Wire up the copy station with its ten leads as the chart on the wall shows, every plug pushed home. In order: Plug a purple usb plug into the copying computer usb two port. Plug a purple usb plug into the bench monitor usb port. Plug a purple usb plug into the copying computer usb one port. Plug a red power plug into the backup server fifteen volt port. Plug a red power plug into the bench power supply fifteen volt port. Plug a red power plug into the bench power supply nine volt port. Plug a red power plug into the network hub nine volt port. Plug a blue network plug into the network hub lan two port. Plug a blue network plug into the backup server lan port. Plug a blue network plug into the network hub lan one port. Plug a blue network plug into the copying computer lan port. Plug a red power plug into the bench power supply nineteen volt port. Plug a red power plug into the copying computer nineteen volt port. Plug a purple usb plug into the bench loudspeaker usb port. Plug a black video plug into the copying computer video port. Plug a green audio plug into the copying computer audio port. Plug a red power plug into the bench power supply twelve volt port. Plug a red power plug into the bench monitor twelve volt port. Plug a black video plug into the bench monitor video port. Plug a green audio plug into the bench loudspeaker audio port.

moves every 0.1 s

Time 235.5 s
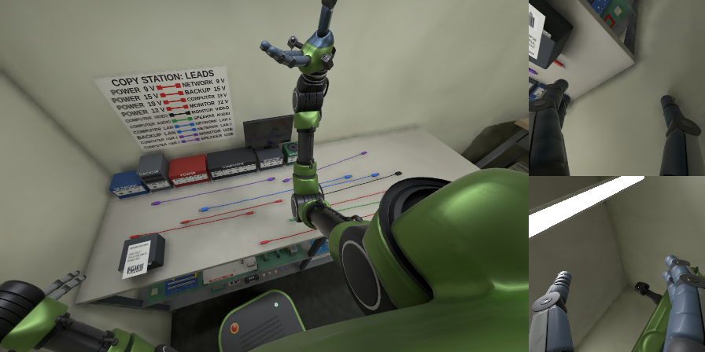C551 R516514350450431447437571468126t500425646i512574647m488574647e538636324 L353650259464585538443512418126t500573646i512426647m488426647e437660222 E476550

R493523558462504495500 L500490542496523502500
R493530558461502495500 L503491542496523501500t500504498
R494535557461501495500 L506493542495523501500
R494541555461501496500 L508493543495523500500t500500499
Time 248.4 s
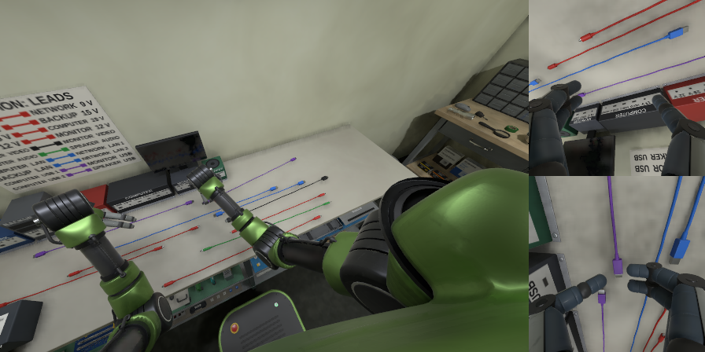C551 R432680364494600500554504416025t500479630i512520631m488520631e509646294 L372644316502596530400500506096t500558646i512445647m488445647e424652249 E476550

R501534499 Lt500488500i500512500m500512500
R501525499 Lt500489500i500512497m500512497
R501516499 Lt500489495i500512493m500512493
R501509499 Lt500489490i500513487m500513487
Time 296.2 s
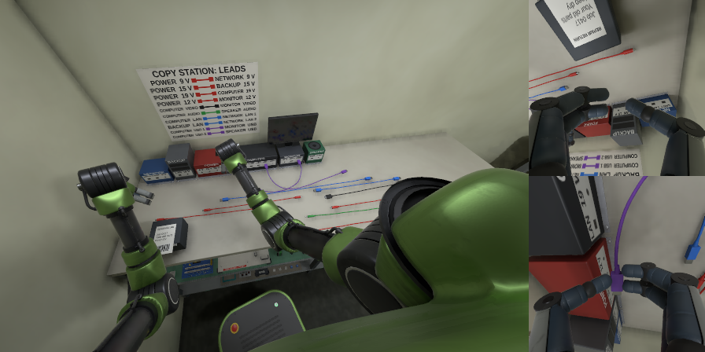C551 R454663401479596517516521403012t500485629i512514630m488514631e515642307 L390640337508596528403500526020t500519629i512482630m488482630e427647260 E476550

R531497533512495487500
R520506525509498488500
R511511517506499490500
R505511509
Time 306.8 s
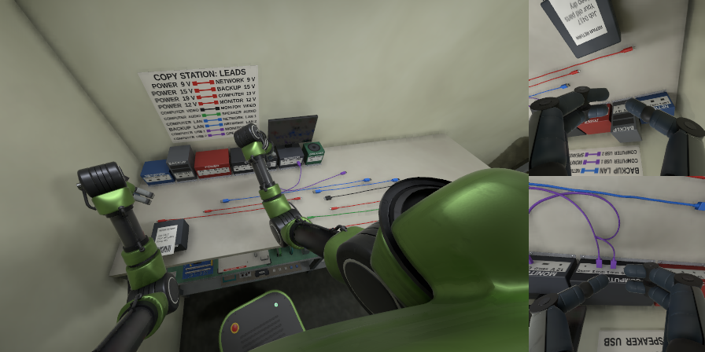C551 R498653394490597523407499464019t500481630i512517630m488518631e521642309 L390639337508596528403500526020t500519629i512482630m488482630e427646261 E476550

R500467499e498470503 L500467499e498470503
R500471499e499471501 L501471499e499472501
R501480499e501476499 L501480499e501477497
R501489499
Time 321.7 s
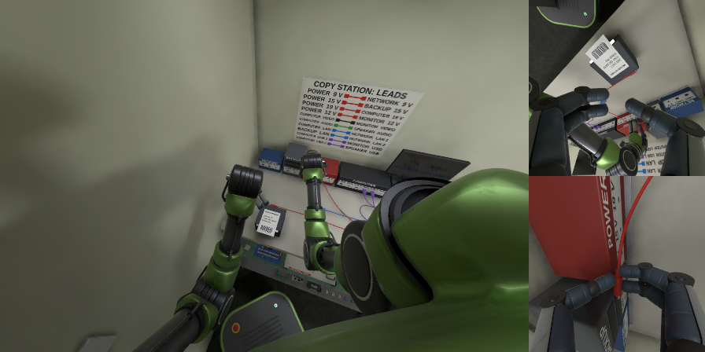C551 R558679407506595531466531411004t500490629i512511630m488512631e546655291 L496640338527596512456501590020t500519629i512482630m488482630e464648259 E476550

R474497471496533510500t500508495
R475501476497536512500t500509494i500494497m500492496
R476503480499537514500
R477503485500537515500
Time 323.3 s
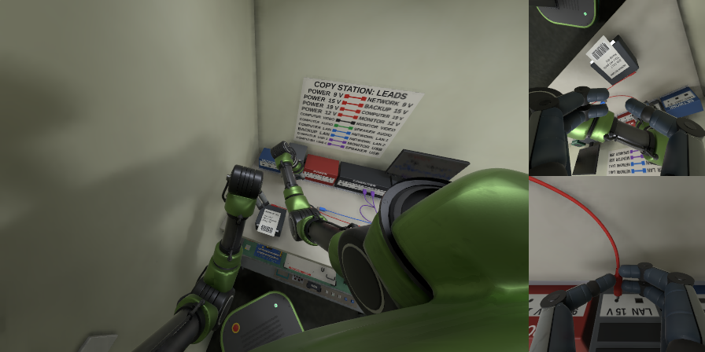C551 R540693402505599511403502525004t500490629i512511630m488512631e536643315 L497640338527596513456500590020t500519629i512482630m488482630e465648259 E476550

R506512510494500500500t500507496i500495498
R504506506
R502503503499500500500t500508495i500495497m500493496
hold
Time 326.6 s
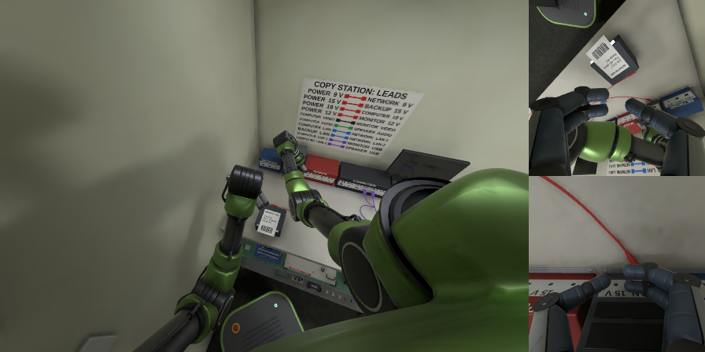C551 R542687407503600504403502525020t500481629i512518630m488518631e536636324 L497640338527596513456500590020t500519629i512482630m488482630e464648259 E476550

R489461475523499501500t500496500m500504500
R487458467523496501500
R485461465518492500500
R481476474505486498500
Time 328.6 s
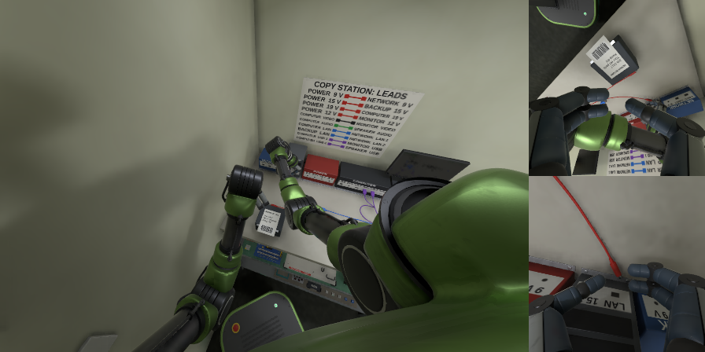C551 R534693408504600504400504500028t500477629i512522631m488522631e533638320 L497640338527596513456500590020t500519629i512482630m488482630e464648259 E476550

R502540506
R501530501
R500519499
R500511498
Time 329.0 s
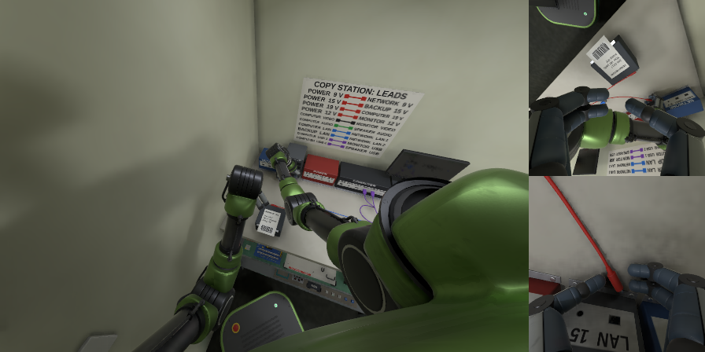C551 R535703410504600504400504500028t500477629i512522631m488522631e533636323 L497640338527596513456500590020t500519629i512482630m488482630e464648259 E476550

hold
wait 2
Rt500504500i500496501m500496500
Rt500505500m500495500
Ri500496501m500495500
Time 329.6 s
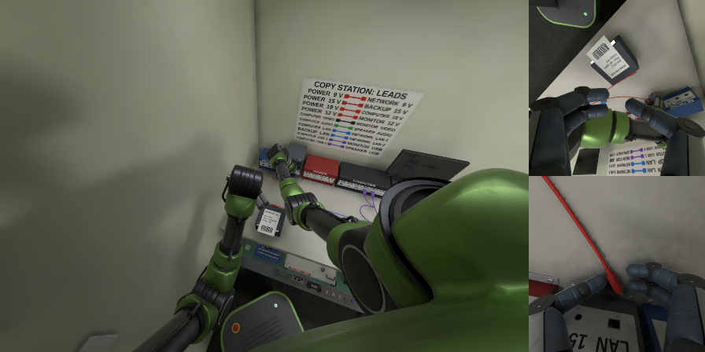C551 R535704410504600504400504500023t500480629i512519630m488519631e533636323 L497640338527596513456500590020t500519629i512482630m488482630e465648259 E476550

Rt500505501i500495501m500495500
Rt500505501m500495500
Rt500505500i500495500m500495500
R500501497t500505500i500495500m500495500
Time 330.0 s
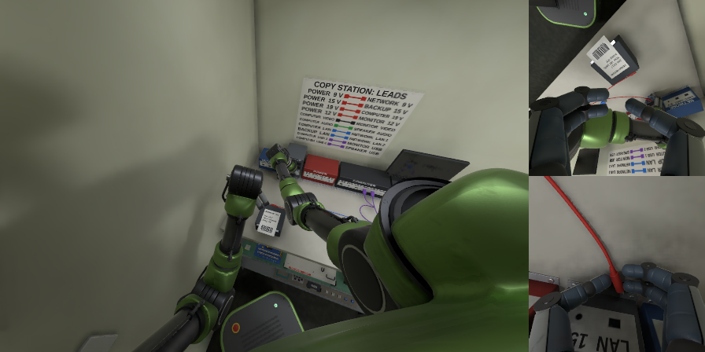C551 R535704410504600504400504500012t500485630i512514631m488514631e533636323 L497640338527596513456500590020t500519629i512482630m488482630e464648259 E476550

Rt500500499i500495500m500499500
Rt500499500i500495500
Ri500495500
Ri500501500m500499499
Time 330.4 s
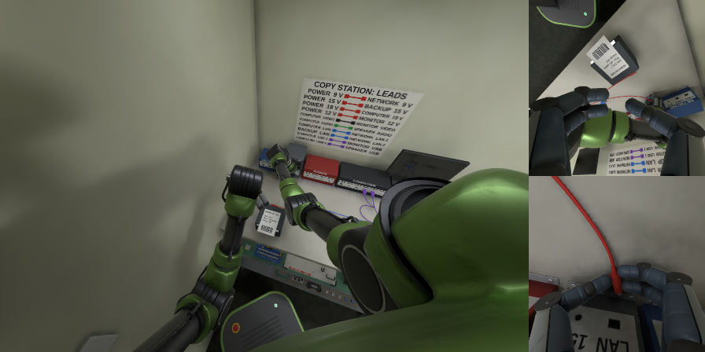C551 R535704410504600504400504500009t500486629i512509630m488513631e533636323 L497640338527596513456500590020t500519629i512482630m488482630e465648259 E476550

Rt500502499i500500499m500497499
Rt500505498i500499499m500496498
R500500498
Ri500497499
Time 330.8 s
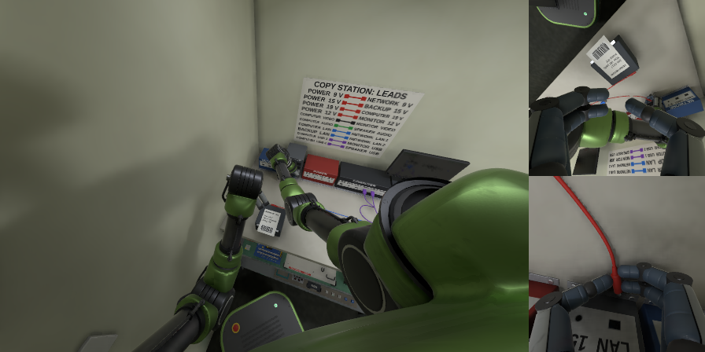C551 R535704410504600504400504500007t500487628i512510630m488512630e533636323 L497640338527596513456500590020t500519629i512482630m488482630e464648259 E476550

hold
hold
R499493498
R498487499501499500500
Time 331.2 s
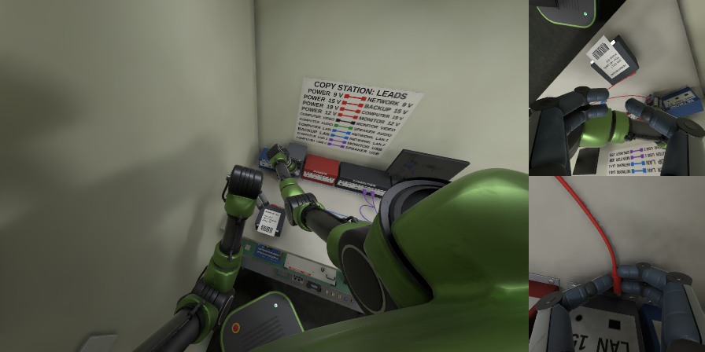C551 R535703409504600504400504500006t500487628i512509630m488512630e533636323 L497640338527596513456500590020t500519629i512482630m488482630e464648259 E476550

R496479498504496500500i500498499
R493474497507492500500t500502499
R488471493511487500500
R485469489514483500500
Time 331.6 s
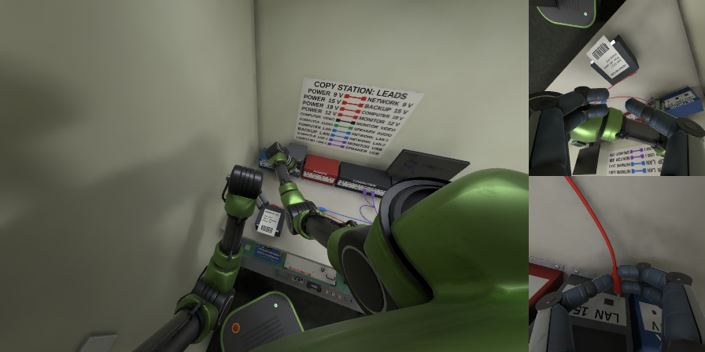C551 R532696409503599513401504491006t500487628i512509630m488512630e533641317 L497640338527596513456500590020t500519629i512482630m488482630e464648259 E476550

R483468486515478499500
R483467486515474498500t500503499
R484470490513471497500i500497499m500497499
R485474496510469496500
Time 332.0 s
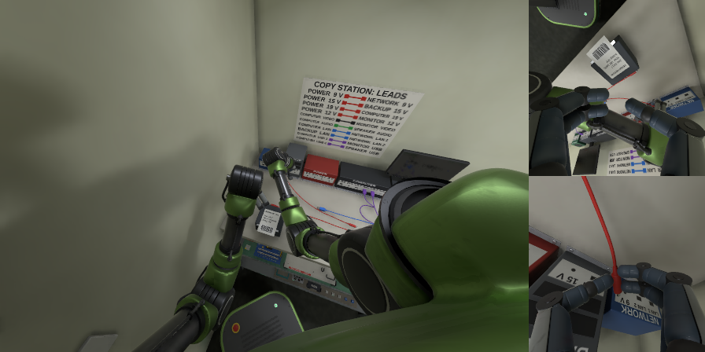C551 R527686406499596528407510464006t500487629i512509630m488512630e534650303 L497640338527596513456500590020t500519629i512482630m488482630e464648259 E476550

R487479504507468494500t500504498
R488482511504467493500t500502499i500498499m500498499
R490485517504468491500
R491488522503468490500
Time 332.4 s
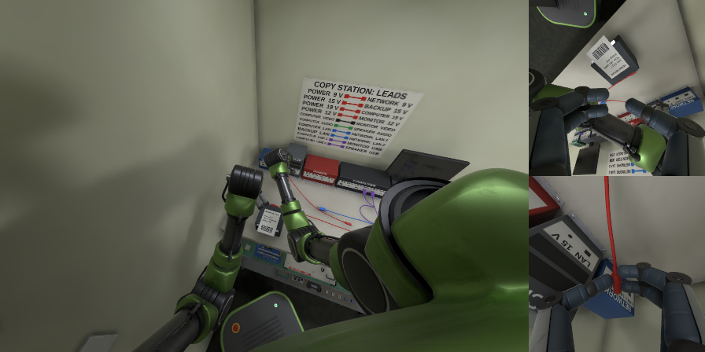C551 R523681409496595531424518437006t500487629i512509630m488512630e535652299 L497640338527596513456500590020t500519629i512482630m488482630e464648259 E476550

R493490525504470489500
R495493527504473488500
R497496533504477487500t500501498m500496498
R499506533500482487500t500502498i500496498
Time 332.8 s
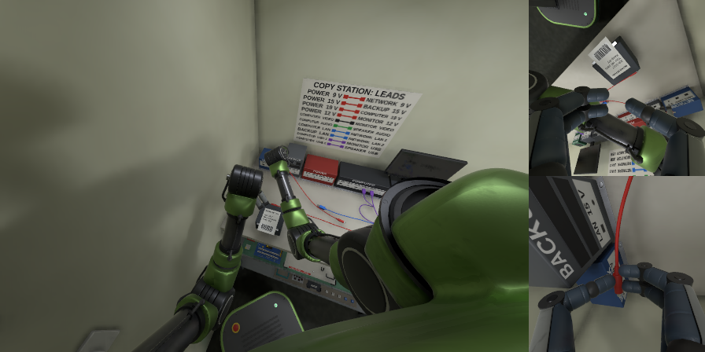C550 R521677420500593537452533418006t500489628i512511631m488512631e536651303 L497640339527595513456500590020t500519629i512482630m488482630e465648262 E476550

R501516529497488489500m500495498
R501514519497493492500
R501509507t500503498
R500505500m500497499
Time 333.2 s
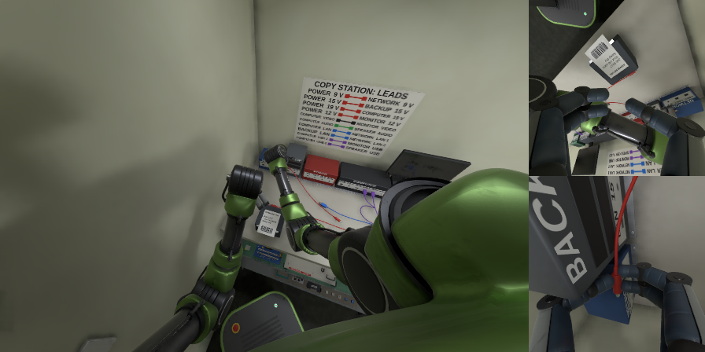C551 R522682423506594534462534414005t500488628i512510631m488511631e534648305 L497640338527596512456501590020t500519629i512482630m488482630e464648258 E476550

R500505499
R500507502
R500510503
R500511503
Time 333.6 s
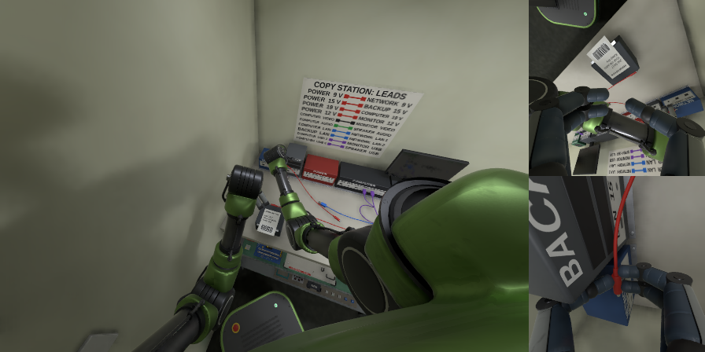C551 R522683425506594535462534414005t500488627i512509629m488511630e534648308 L497640338527596513456500590020t500519629i512482630m488482630e465648260 E476550

R500511502
hold
hold
hold
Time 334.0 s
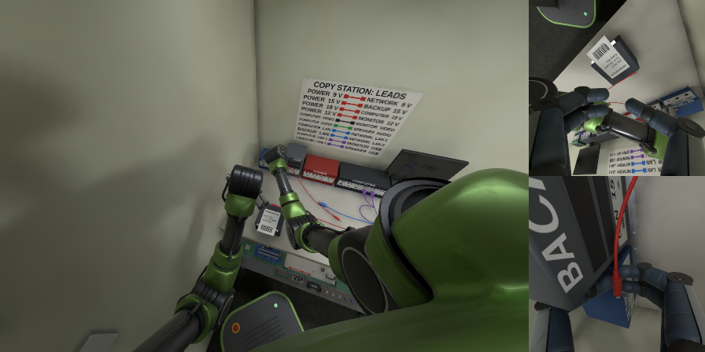C551 R522684426506593535463535414006t500488626i512510630m488511630e534647308 L497640339527596513456500590020t500519629i512482630m488482630e464648260 E476550

R500498493499502501500t500506499i500494498m500494498
R500490487498506501500t500508498i500493497m500493497
R501487478497513503500t500508497i500493497m500493496
R502487470497520504500
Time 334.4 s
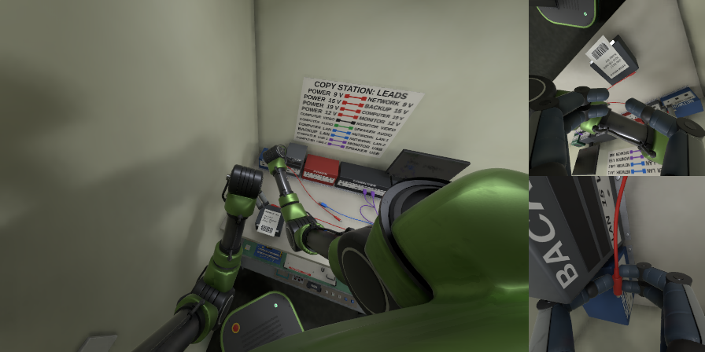C551 R522682421506594532455532417005t500488628i512510631m488512631e534648306 L497640338527596512456501590020t500519629i512482630m488482630e464648259 E476550

R504491465497526507500
R506496464498531509500
R512499464499536512500
R519503463502539515500
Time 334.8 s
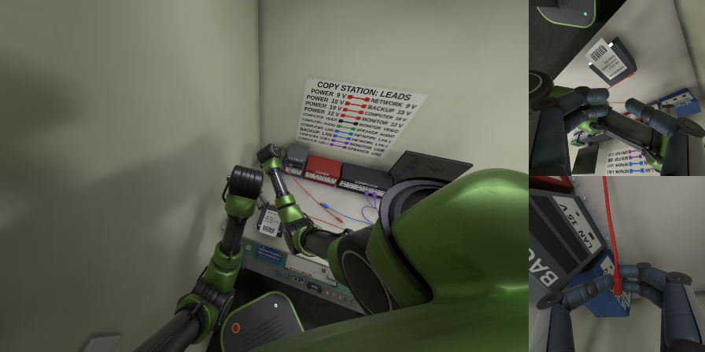C551 R524680410509596527430526434005t500488628i512510631m488512631e534648304 L498640337527595513456501590020t500519629i512482630m488482630e467648258 E476550

R525507465504539519500
R517501476507536520500
R512500481506535518500
R509500482506535516500
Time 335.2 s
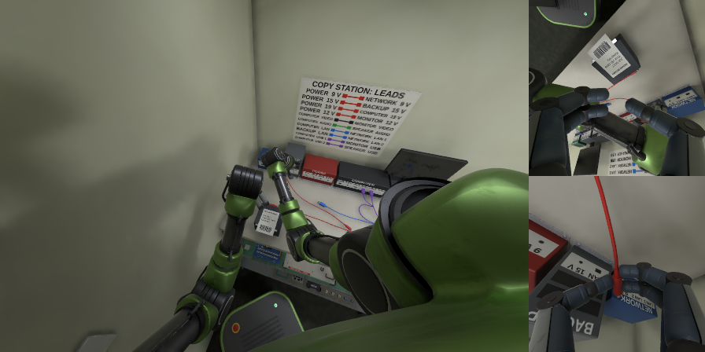C551 R527681404500595532406511469005t500488628i512510631m488512631e533651300 L496640338526596513456500590020t500519629i512482630m488482630e463648260 E476550

R510498482506535515500
R514498482506534515500
R518501483505535514500
R521505486503535512500
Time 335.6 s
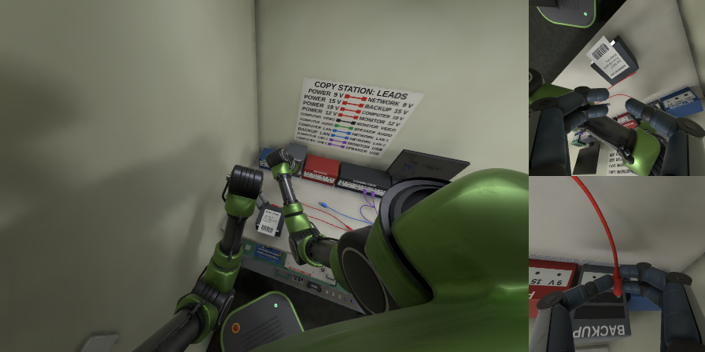C551 R532681398499592539400495508005t500489628i512510631m488512631e537653297 L497640338527596513456500590020t500519629i512482630m488482630e465648259 E476550

R521515495497533508500
R519525505489528504500
R516532515482519500500
R513532521477510499500
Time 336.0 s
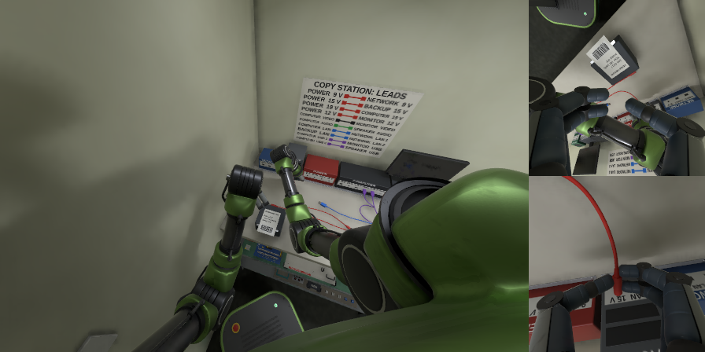C551 R538688399504595531407493535005t500488628i512510631m488512631e537649305 L497640338527596513456500590020t500519629i512482630m488482630e464648260 E476550

R510526520478504499500
R509518516481502499500
R506510510487500499500
R504505505492500500500
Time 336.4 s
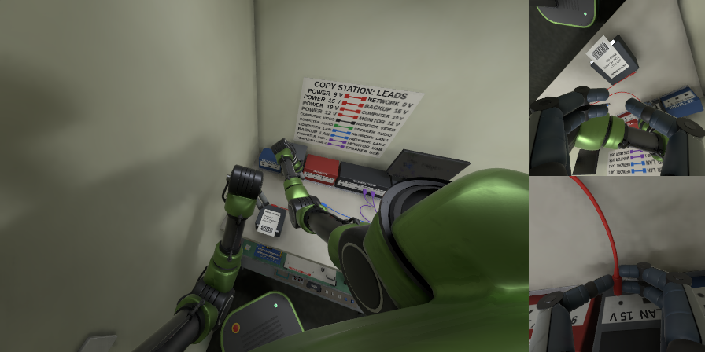C551 R541696405506600507408503540005t500489628i512510631m488512631e536638321 L497640338527596513456500590020t500519629i512482630m488482630e464648259 E476550

R502502502496500500500
R501500501498500500500
hold
hold
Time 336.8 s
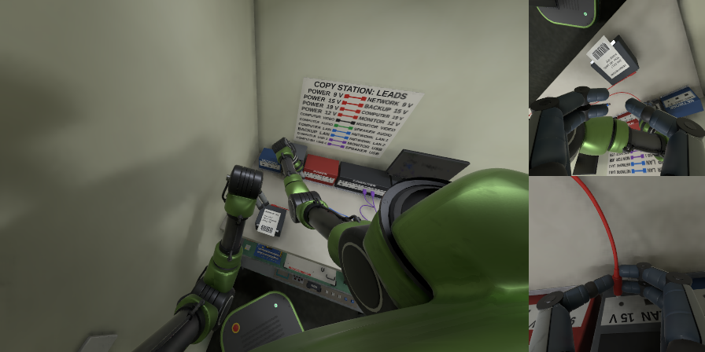C551 R542697406506600504408504539005t500489628i512510631m488512631e536635325 L497640338527596513456500590020t500519629i512482630m488482630e464648259 E476550

hold
hold
R500499500501496499500
R501499502502493499500
R501498504502491499500
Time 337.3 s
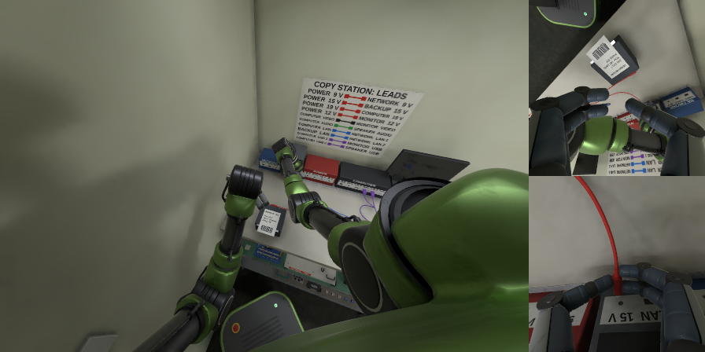C551 R542697406506600505407504538005t500488628i512510631m488512631e536636324 L497640338527596513456500590020t500519629i512482630m488482630e464648259 E476550

R502498505503491499500
R502499505
R502499504
R502499504
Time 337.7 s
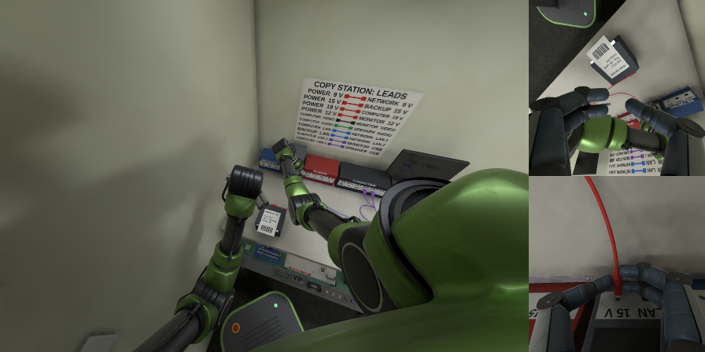C551 R543697408507599508404504529005t500489628i512510631m488512631e536636323 L497640338527596513456500590020t500519629i512482630m488482630e464648259 E476550

R502498504
R501499504
R501498504
R501498504
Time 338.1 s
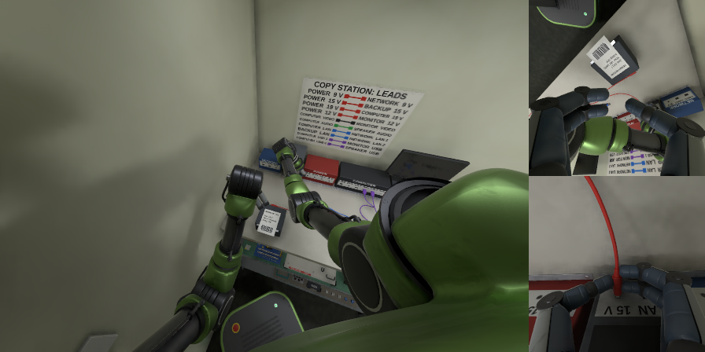C551 R543697410507599508404504529005t500489627i512510631m488511630e536635325 L497640338527596513456500590020t500519629i512482630m488482630e465648260 E476550

hold
hold
hold
hold
R501498501500498500500
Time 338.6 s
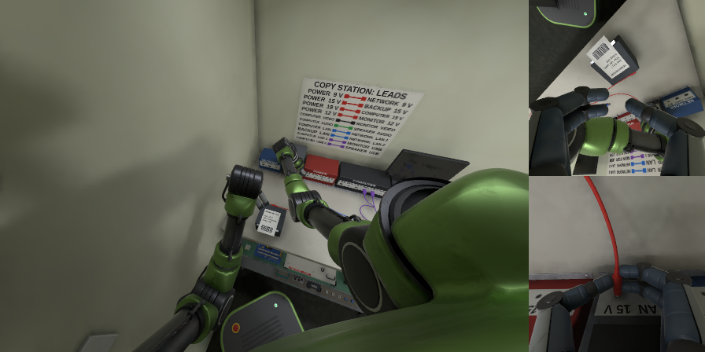C551 R543697410507599508404504529005t500489627i512510631m488511630e536635325 L497640338527596513456500590020t500519629i512482630m488482630e465648260 E476550

R501497500500497500500t500510494i500490494m500491495
R502497502m500490495
R502497505
R503497507
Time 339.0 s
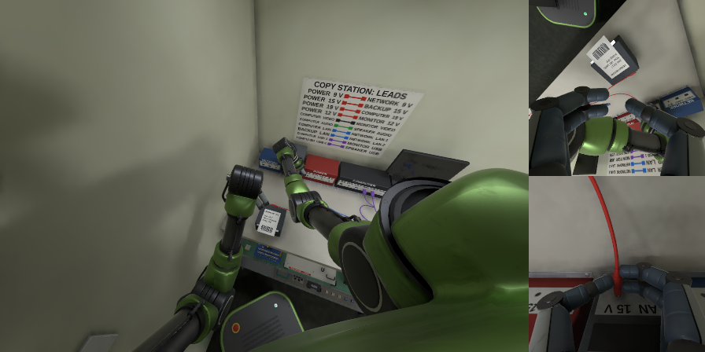C551 R544696410507599508404504527005t500489627i512510631m488511630e536635325 L497640338527596513456500590020t500519629i512482630m488482630e465648260 E476550

R503497509
R503497510
R504497511
R503498509
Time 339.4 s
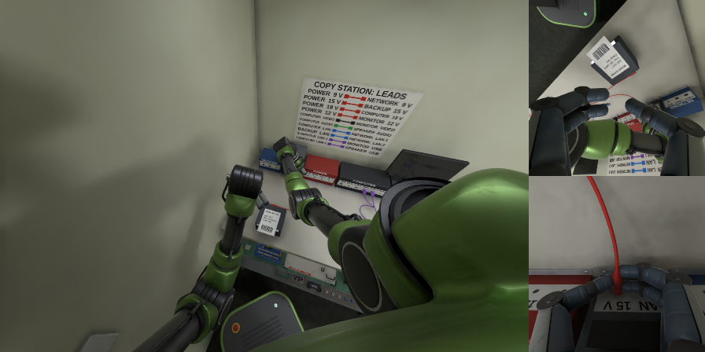C551 R544697412507600507404505526005t500489627i512510631m488511630e536633328 L497640338527596513456500590020t500519629i512482630m488482630e465648260 E476550

hold
R501497503
R500497500
R500497499
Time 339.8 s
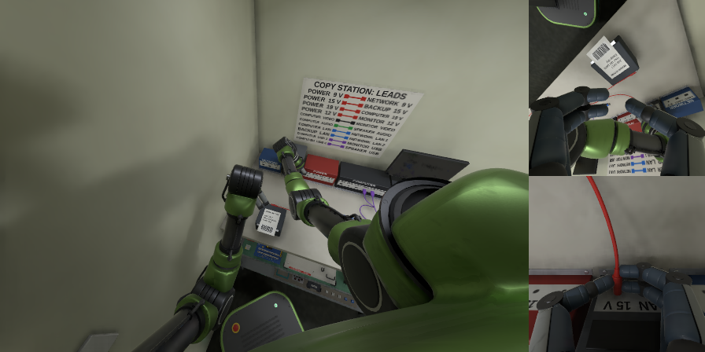C551 R544696412507599508404504527005t500489627i512510631m488511631e536634327 L497640338527596513456500590020t500519629i512482630m488482630e465648260 E476550

hold
hold
hold
hold
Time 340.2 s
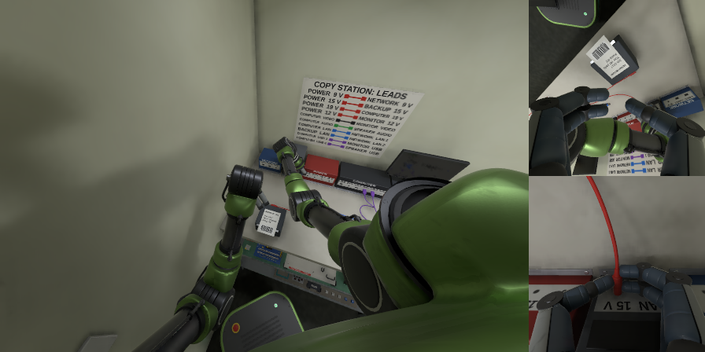C551 R544696411507599508404504527005t500489627i512510631m488511631e536634326 L497640338527596513456500590020t500519629i512482630m488482630e465648259 E476550

hold
R500499499
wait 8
R500498499t500506497i500494496m500494496
Rt500499501i500501499m500500499
Rt500495502i500506500m500504500
Rt500494503m500504500
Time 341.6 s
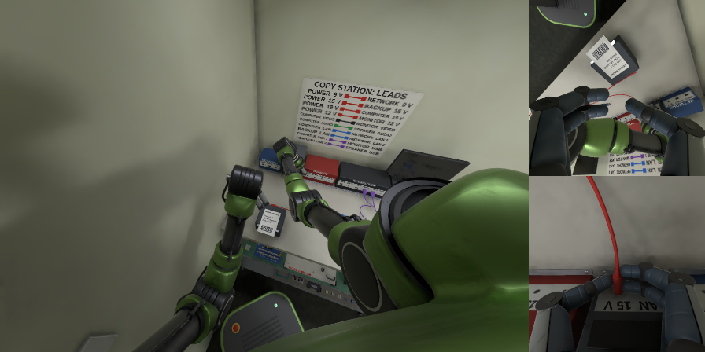C551 R544696411507599508404504527010t500486628i512513631m488514631e536634326 L497640338527596513456500590020t500519629i512482630m488482630e464648259 E476550

Rt500494502i500505500m500504500
Rt500497501m500502500
Rt500499500i500501500
R499498498t500501500
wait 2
R499499498
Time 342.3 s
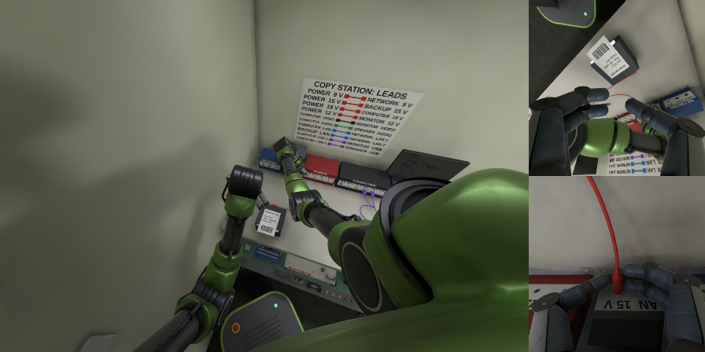C551 R544696411507599508404504527016t500483630i512516631m488516631e536634326 L497640338527596513456500590020t500519629i512482630m488482630e464648259 E476550

R499497498
R499490497
R498481497502499500500
R495471493505499500500
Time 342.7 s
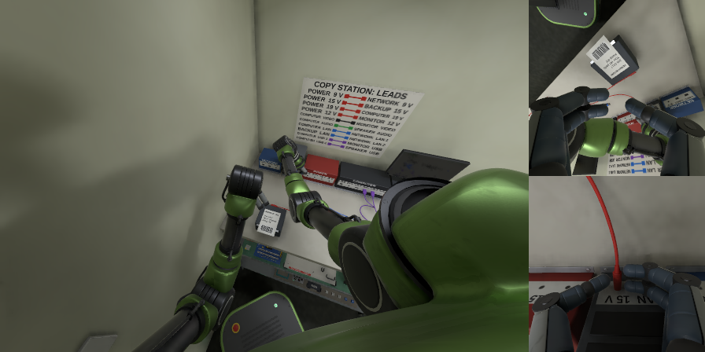C551 R544693410506599509404504526016t500483630i512516631m488516631e536635325 L497640338527596513456500590020t500519629i512482630m488482630e464648259 E476550

R492463488510499500500
R489458479515500500500
R486453472519497502500
R483448468517489505500
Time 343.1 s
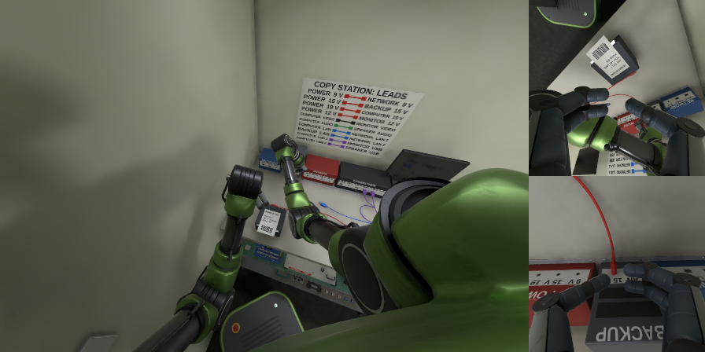C551 R540680405505597525403499525016t500483630i512516631m488516631e536643314 L497640338527596513456500590020t500519629i512482630m488482630e464648259 E476550

R481444469513479508500
R481444475507470508500
R483448481502465507500
R486452485500463503500
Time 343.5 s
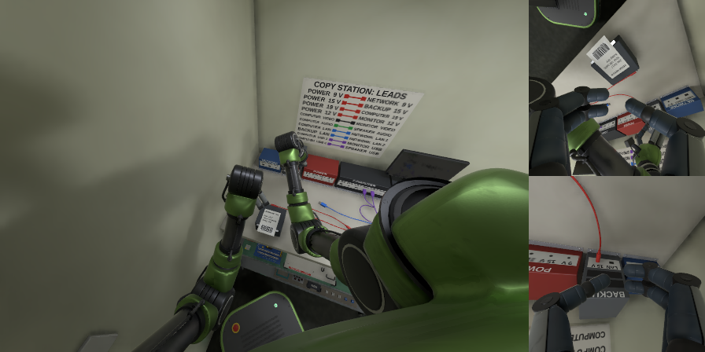C551 R534662398487594532401489493016t500483630i512516631m488516631e538649305 L497640338527596513456500590020t500519629i512482630m488482630e464648260 E476550

R489456488499462501500
R493458489500461498500
R496460491501462496500
R499463493502464494500
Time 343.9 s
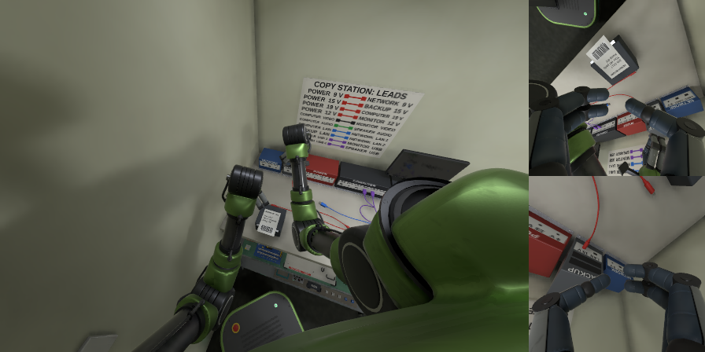C551 R531649395477594524413491452016t500483630i512516631m488516631e539649306 L497640338527596513456500590020t500519629i512482630m488482630e464648259 E476550

R501467494503469493500
R503473496503475493500
R503480497503481494500
R502487498502488497500
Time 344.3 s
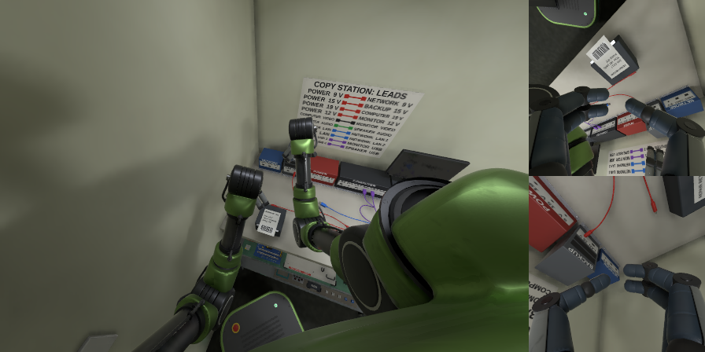C551 R532641394478596520429499429016t500483630i512516631m488516631e540648308 L497640338527596513456500590020t500519629i512482630m488482630e464648259 E476550

hold
hold
hold
hold
B500500497
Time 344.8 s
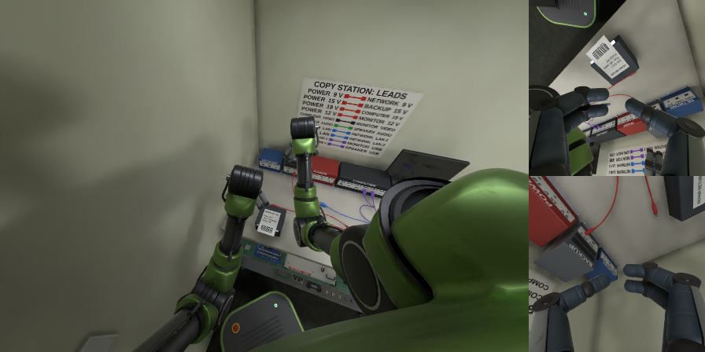C551 R532640394478595520432499427016t500483630i512516631m488516631e540647309 L497640338527596513456500590020t500519629i512482630m488482630e464648259 E476550

B500500491
B500500481
B500500471
B500500461
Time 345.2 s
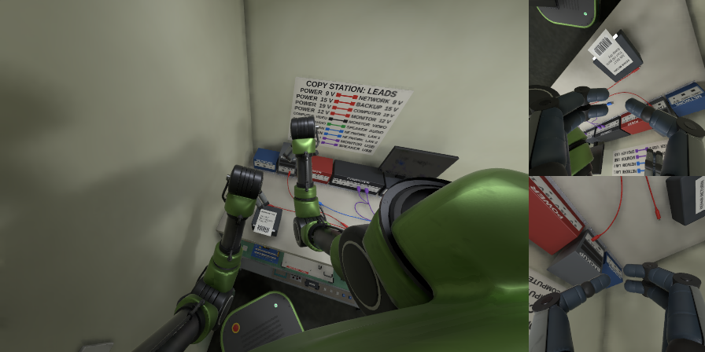C551 R532640394478595520431499427016t500483630i512516631m488516631e540647309 L497640338527596513456500590020t500519629i512482630m488482630e465648259 E476550

B500500452
B500500444
B500500437
B500500431
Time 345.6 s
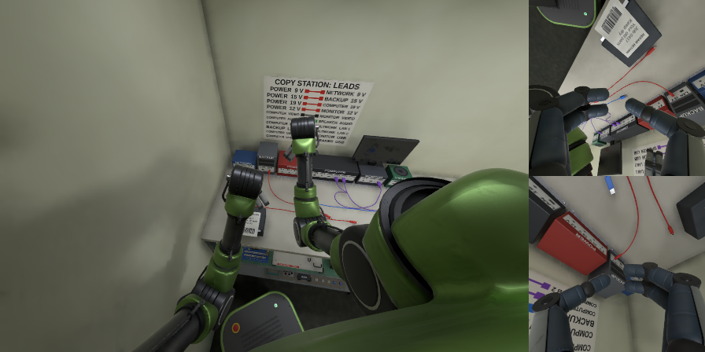C551 R532640394478595520431499427016t500483630i512516631m488516631e542647308 L497640338527596513456500590020t500519629i512482630m488482630e465648260 E476550

B500500426
B500500422
B500500419
B500500417
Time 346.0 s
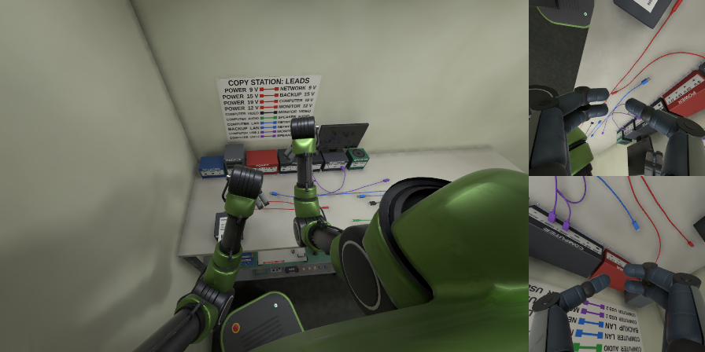C551 R532640393478595520431499427016t500483630i512516631m488516631e540647309 L497640338527596513456500590020t500519629i512482630m488482630e464648259 E476550

B500500416
B500500416
B500500418
B500500422
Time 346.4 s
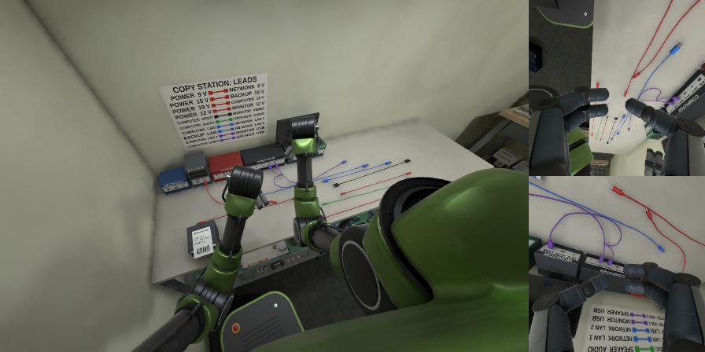C551 R532640393478595520431499427016t500483630i512516631m488516631e540647309 L497640338527596513456500590020t500519629i512482630m488482630e464648259 E476550

B500500427
B500500432
B500500438
B500500445
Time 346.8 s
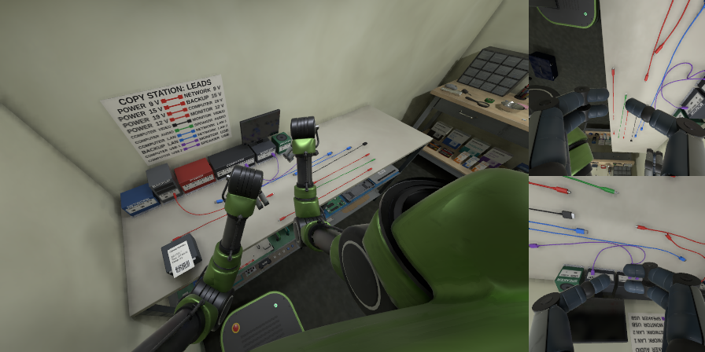C551 R532640394478595520431499427016t500483630i512516631m488516631e540647309 L497640338527596513456500590020t500519629i512482630m488482630e464648259 E476550

B500500453
B500500462
B500500471
B500500481
